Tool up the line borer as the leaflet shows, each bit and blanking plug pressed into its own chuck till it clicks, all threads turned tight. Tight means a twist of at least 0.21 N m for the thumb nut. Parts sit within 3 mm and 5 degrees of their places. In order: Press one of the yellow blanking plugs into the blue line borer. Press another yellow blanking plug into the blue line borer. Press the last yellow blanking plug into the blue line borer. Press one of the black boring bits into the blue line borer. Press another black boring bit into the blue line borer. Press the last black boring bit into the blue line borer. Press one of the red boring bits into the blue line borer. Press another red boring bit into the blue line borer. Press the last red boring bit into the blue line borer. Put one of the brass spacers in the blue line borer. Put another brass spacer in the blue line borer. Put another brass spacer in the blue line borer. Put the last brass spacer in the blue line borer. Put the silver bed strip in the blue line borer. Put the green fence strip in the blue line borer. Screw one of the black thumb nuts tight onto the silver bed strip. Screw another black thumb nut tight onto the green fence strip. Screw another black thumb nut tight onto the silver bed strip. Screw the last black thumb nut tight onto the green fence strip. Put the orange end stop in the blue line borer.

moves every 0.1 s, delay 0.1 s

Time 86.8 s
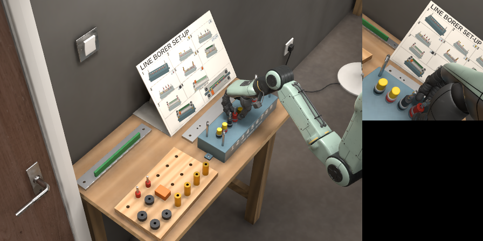C547 R546830565495600500421496561022t520535648i531577650m508577649r486549576e621800482

R490459491499499500500
R482462485499498500500
R475472479500496499500
R468483473500491499500
R464491470500488499500
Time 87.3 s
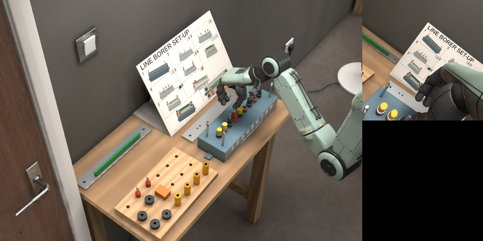C547 R538811558495600500419496559021t519536648i531576650m508577649r486548579e615799488

R461496468500489499500
R461499466499490500500
R461500466499490500500
R461500467500490500500
R460500467500491500500
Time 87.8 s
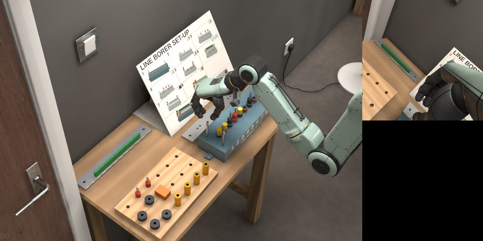C547 R518809540498600500409498541021t519536648i531576650m508577649r486548579e607798490

R460500466500491500500
R461500467500490500500
R461501467500490500500
R460501466500490501500
R460503467499490501500
